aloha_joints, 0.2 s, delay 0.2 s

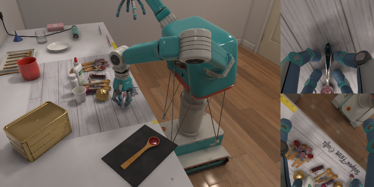R joints 155 69 -91 102 141 -104 -21, 352 -180 269, 0 0 -100, 0 100 0, 126, tips 0 -73 123, 72 0 123, 0 72 123, -72 0 123. L joints 136 62 -119 102 -58 68 74, 503 220 18, 0 0 -100, 92 38 0, 30, tips 0 22 123, 21 0 123, 0 -21 123, -21 0 123. Torso joints 167. Camera 656 960 599, -24 -78 -58, -95 30 0
[2.373, 1.080, -2.081, 1.786, -1.010, 1.179, 1.286, 0.23, 0.000, 0.022, 0.123, 0.021, 0.000, 0.123, 0.000, -0.021, 0.123, -0.021, 0.000, 0.123, 2.704, 1.198, -1.584, 1.772, 2.459, -1.819, -0.371, 1.00, 0.000, -0.073, 0.123, 0.072, 0.000, 0.123, 0.000, 0.072, 0.123, -0.072, 0.000, 0.123, 0.167]

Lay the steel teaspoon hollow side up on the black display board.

[2.366, 1.078, -2.083, 1.791, -1.017, 1.168, 1.291, 0.24, 0.000, 0.022, 0.123, 0.021, 0.000, 0.123, 0.000, -0.021, 0.123, -0.021, 0.000, 0.123, 2.703, 1.198, -1.584, 1.772, 2.459, -1.819, -0.371, 1.00, 0.000, -0.073, 0.123, 0.072, 0.000, 0.123, 0.000, 0.072, 0.123, -0.072, 0.000, 0.123, 0.167]
